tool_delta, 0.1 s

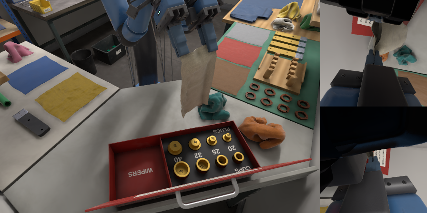R 53 254 399, 34 68 -65, 30 -73 -62, 2. L 140 272 441, 29 68 -67, -29 73 61, 5. Base. Camera 625, -1 77 64, 100 2 0

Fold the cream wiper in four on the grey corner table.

R500500500500500500498 L500500500500500500495 B500500500
